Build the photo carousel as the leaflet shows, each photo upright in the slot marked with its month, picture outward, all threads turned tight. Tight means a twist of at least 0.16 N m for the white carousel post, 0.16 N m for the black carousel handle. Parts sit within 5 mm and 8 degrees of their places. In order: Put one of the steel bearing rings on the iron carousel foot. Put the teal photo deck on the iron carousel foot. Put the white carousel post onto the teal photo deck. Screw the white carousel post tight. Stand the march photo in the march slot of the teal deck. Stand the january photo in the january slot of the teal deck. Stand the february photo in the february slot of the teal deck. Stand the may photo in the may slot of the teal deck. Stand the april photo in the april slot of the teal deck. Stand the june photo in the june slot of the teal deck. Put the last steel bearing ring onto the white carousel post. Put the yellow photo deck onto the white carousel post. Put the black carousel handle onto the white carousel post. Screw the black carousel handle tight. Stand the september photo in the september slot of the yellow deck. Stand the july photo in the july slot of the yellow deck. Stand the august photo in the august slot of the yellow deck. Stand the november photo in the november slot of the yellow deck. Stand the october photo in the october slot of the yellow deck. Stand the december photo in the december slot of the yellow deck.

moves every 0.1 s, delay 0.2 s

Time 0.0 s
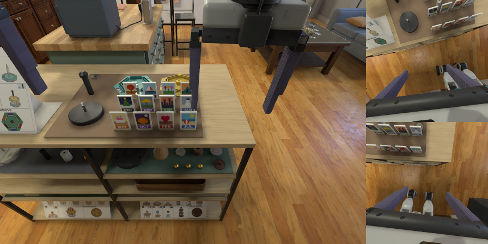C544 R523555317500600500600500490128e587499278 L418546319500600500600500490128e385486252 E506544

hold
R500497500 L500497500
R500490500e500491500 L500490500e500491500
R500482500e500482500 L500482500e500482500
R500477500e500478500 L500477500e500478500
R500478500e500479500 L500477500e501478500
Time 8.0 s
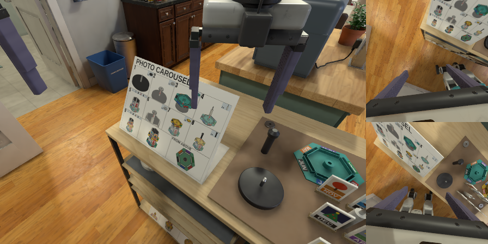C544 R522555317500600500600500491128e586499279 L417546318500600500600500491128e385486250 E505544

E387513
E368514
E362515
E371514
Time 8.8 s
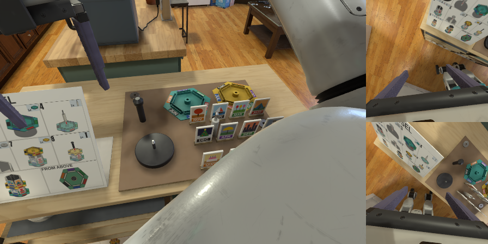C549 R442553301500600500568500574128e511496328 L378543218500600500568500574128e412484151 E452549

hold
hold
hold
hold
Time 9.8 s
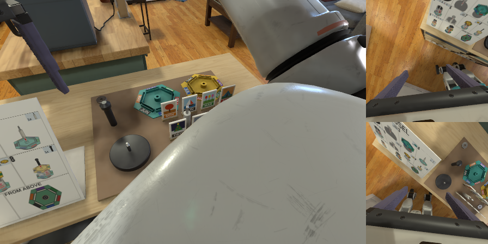C550 R433555304499600500560500580119e503499332 L379543206500600500560500580128e419483143 E447550

R488510550505501505485
R488510551505502506500
R487510551506502506485e509506507
R487510551506502506500e507505506
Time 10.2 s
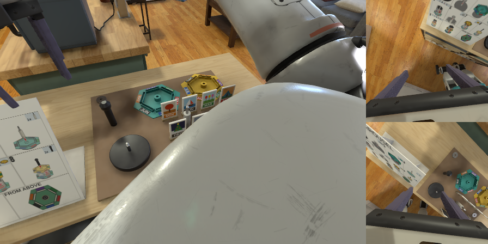C550 R429559324494600505562500579088e506504336 L379543206500600500560500580128e419483144 E447550

R487509550506502507486
R488511550506502507500
R488512550506502507494
R487514550506501507500
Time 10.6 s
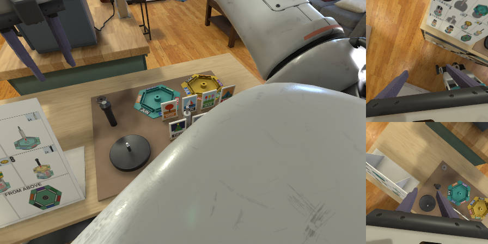C550 R423564349484598515564499576058e508507339 L379543206500600500560500580128e419484143 E447550

R487516549506501507500
R488519547506502507500
R488523545506502507500
R489528542505501506500
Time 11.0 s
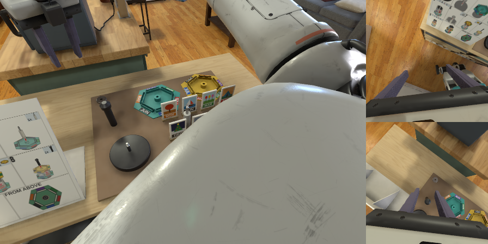C550 R418570368476594522566499575052e508514341 L379543206500600500560500580128e419484143 E447550

R490532537504501505500
R492536529503501504500
R494537520
R496532511501500502500
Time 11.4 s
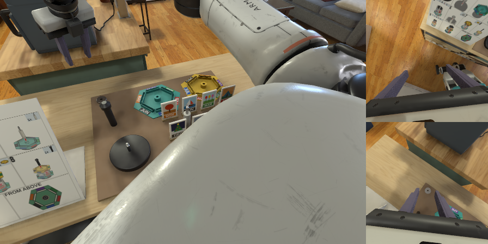C550 R414583386469591528567500574052e505523342 L379543206500600500560500580128e419484143 E447550

R497525504
R499514501
hold
hold
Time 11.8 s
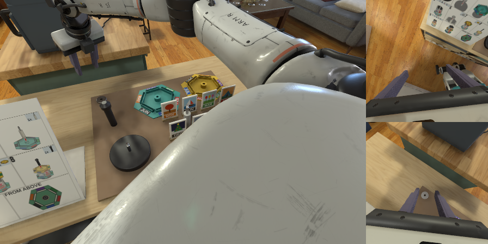C550 R413596391468590529567500574052e504529342 L379543206500600500560500580128e419484143 E447550

hold
E502500
E519496
E548489
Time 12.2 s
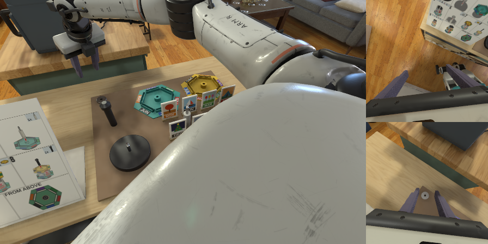C550 R414596391468590530568500573052e505529342 L379543207500600500561500579128e419484144 E448550

E577483
E591480
E583481
E556487
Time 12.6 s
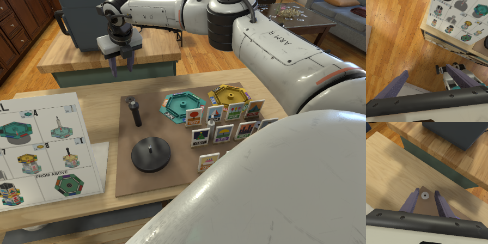C547 R460598407477590537585500553052e534531336 L378545239500600500580500561128e399485168 E463547

hold
hold
hold
hold
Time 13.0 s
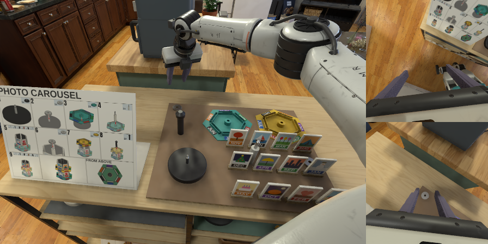C544 R495599411484590541593500536052e554532327 L382546262500600500590500544128e390486188 E474544

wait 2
R500510500
R499522500
R499533500
R500539500
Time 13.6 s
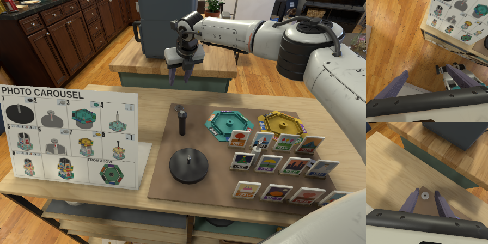C544 R495602411484590541593500535052e554534327 L382546262500600500590500544128e390486188 E474544

R500542500
R499541499
R500536500
R500530500
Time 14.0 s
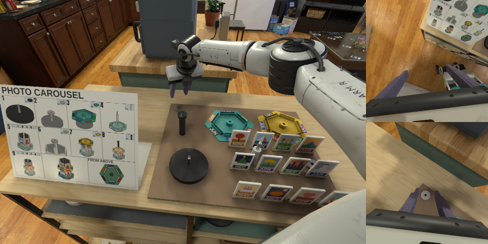C544 R495619411484590541593500536052e551543326 L382546262500600500590500544128e390486188 E474544

R500522500
R500515500
R499507500
R500502500
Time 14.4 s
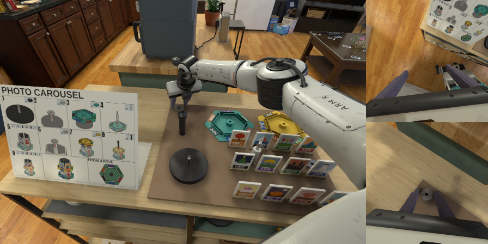C544 R495631411484590541593500536052e548549325 L382546262500600500590500544128e390486188 E474544

hold
hold
R500500500500500500481
hold
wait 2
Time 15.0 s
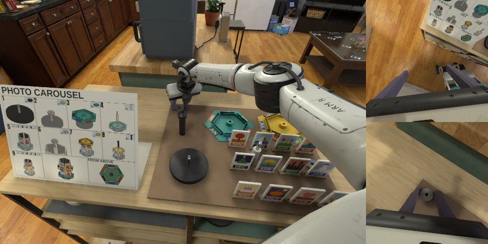C544 R495632411484590541593500536047e548550325 L382546262500600500590500544128e390486188 E474544

hold
hold
R500497500500500500493
R500492500500500500504
R501483499
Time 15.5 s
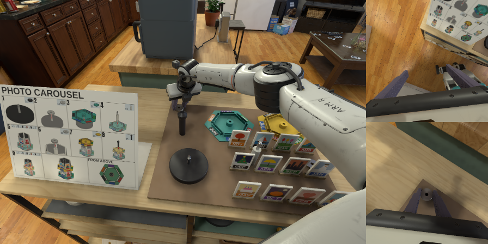C544 R495632411484590541593500536038e548550325 L382546262500600500590500544128e390486188 E474544

R500474498
R501465493e517474504
R502458485
R504457476499499500500
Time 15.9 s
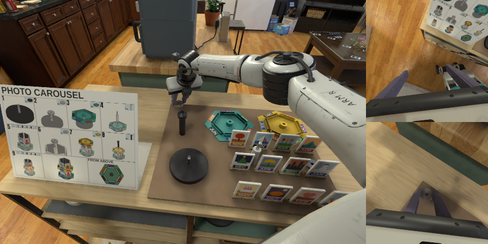C544 R495621410484590541593500536038e553542326 L382546262500600500590500544128e390486188 E474544

R504461467
R505469460499498500500
R505477454
R506485450499498500500
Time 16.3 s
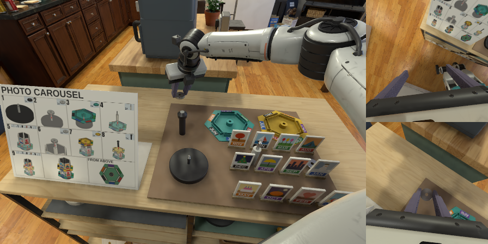C544 R497602393483590541593500537038e568529325 L382545262500600500590500544128e390486188 E474544

R507491448499497499500
R507495448
R506498448499498500500e520493492
R506501447499498500500e518494492
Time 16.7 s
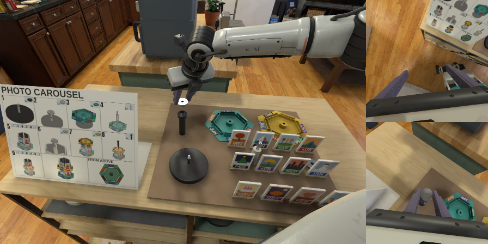C544 R500599374482590541592500540038e581524322 L382545262500600500590500544128e390486188 E474544

R506504447499498500500e516497493
R506508448499498500500
R506512449499498500500
R506519455
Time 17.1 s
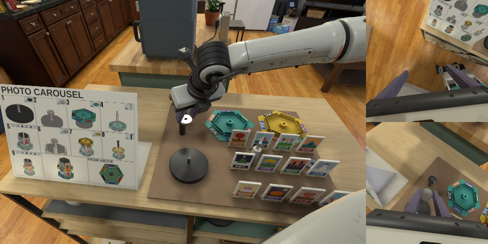C544 R503601348480589540590500543038e588523319 L382545262500600500590500544128e390486188 E474544

R504525465
R502527477
R501524488
R500516496500499500500
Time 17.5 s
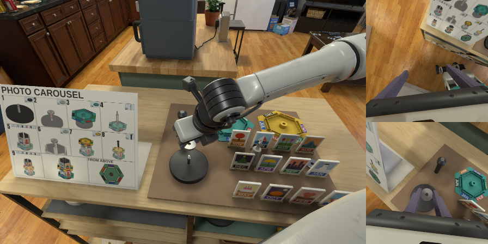C544 R504611334481590540590500543038e588528319 L382545262500600500590500544128e390486188 E474544

R500507499500499500500
hold
hold
hold
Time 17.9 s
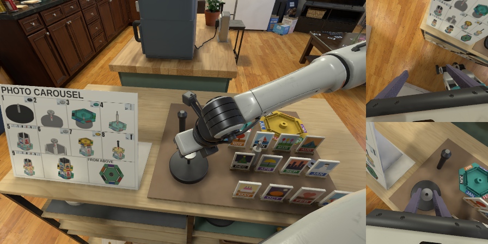C544 R504614334480590539590500544038e588530320 L382545262500600500590500544128e390486188 E474544

R499502502
R499505503
R500506502
R500507500
R500509500
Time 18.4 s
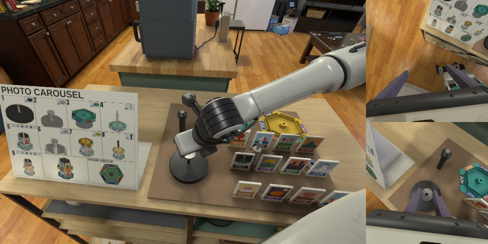C544 R504616335480590539590500544038e587531320 L382545262500600500590500544128e390486188 E474544

R500512500
R500515500
R500516500e494506502
R500517501e493504503
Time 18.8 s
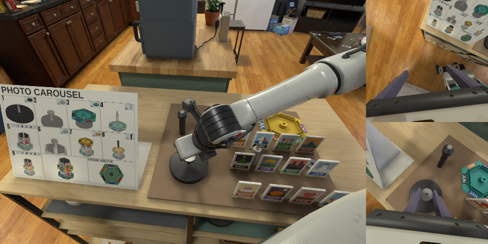C544 R504621335480590539590500544039e586533321 L382545262500600500590500544128e390486188 E474544

R500513501e495505502 Le500499500
R500508501
hold
hold
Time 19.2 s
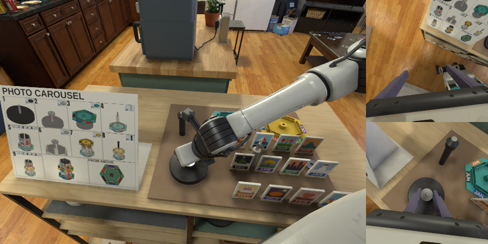C544 R504627334480590539590500544039e584535322 L382546262500600500590500544128e390486188 E474544

hold
R500500500500500500514
hold
hold
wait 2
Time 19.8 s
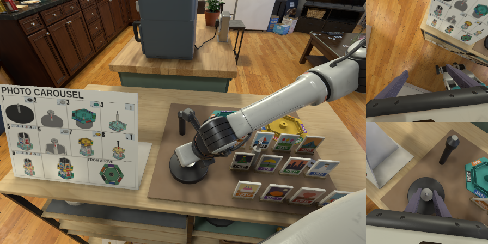C544 R504627334480590539590500544041e585535321 L382546262500600500590500544128e390486188 E474544

hold
R500498500
R500490500
R501479501
R504467504
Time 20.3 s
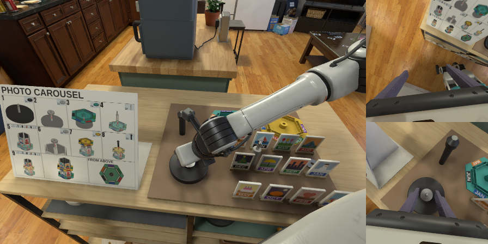C544 R504625334480590539590500544052e585534321 L382546262500600500590500544128e390486188 E474544

R508461509498502499497
R516467517495503499500
R523477525493504498500
R528489531491506498500
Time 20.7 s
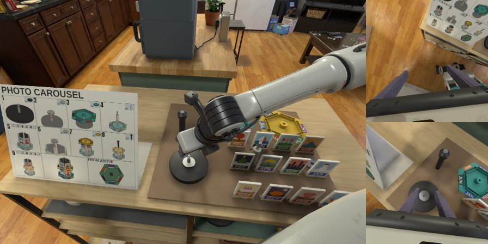C544 R507612338481591538590501543052e593527317 L382546262500600500590500544128e390486188 E474544

R531499534490507498496
R532507534489507497500
R532513533489508496500e499501501
R532515533490508496500e494501504
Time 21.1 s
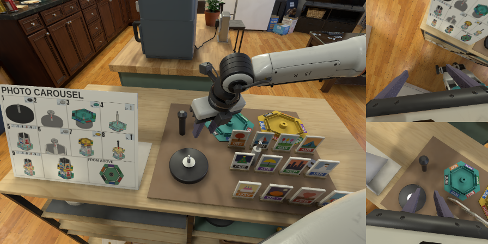C544 R520608351487596525594504534045e599527313 L382546262500600500590500544128e390486188 E474544

R532516533490507496500
R532517533490507496500
R531516533492507496500
R529515531494506496500
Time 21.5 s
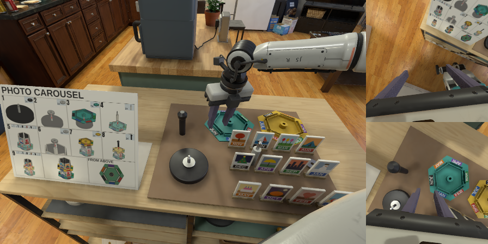C544 R536616368495600508598503521045e595529316 L382546262500600500590500544128e390486188 E474544

R526513529496504497500
R521511524498502498500
R515508518
R509504510501501499500
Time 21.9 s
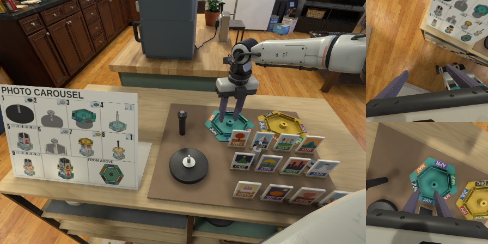C544 R546621379499600500599501515045e587534320 L382546262500600500590500544128e390486188 E474544

hold
hold
hold
R499511501
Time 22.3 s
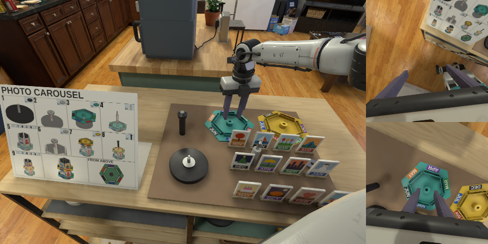C544 R549623383500600500599500514045e586534321 L382546262500600500590500544128e390486188 E474544

R499522501
R499524500
R500518500500500500500
R500509500
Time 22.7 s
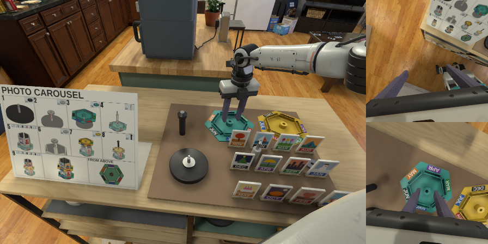C544 R549629383500600500599500514045e585538321 L382546262500600500590500544128e390486188 E474544

R500503500
hold
hold
R500500500500500500460
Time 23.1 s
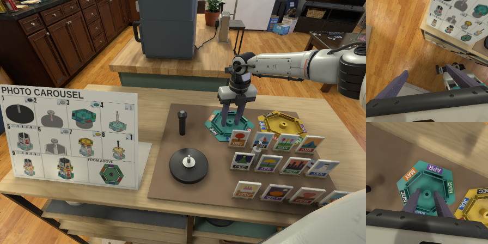C544 R549633383500600500599500514045e584539322 L382546262500600500590500544128e390486188 E474544

R500500500500500500460
R500500500500500500460
hold
R500500500500500500462
hold
R500499500
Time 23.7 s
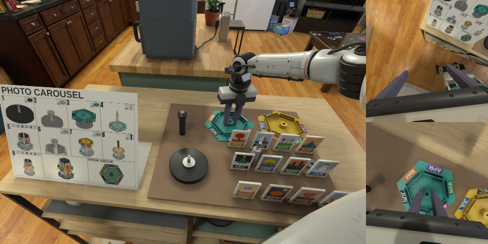C544 R549633383500600500599500514027e584539322 L382546262500600500590500544128e390486188 E474544

R500494500
R500487501
R500478501e503487499 Le500500501
R500469499
R499459499
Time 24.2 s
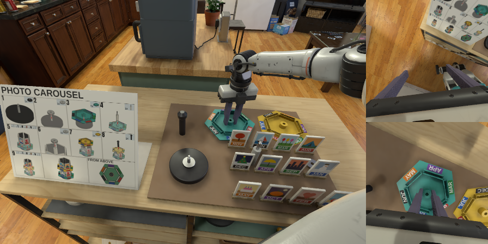C544 R549627383500600500599500514027e585536321 L382546262500600500590500544128e390486188 E474544

R498453497
R491454490500501500500
R484460482500502500500
R476473473499502500500
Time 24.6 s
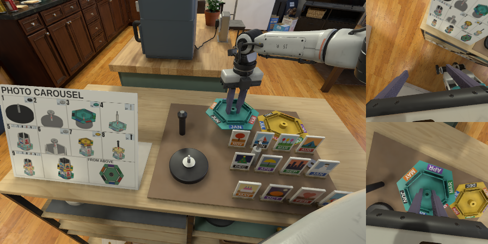C544 R547608381500600501599500513027e589528319 L382546262500600500590500544128e390486188 E474544

R469485465499502500500e503490497
R466495462e501492498
R466500461499501500500e497493500
R466502461499502500500
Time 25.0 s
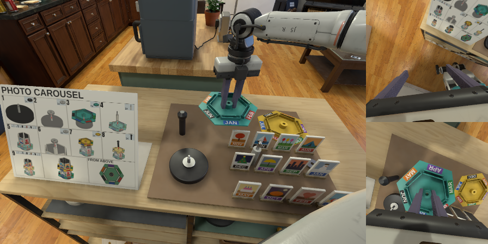C544 R536600369500600501599500511027e591523317 L382546262500600500590500544128e390486188 E474544

R465501461499502501500
R465501461499502501500
R466503461
R466506461500501500500e479494507
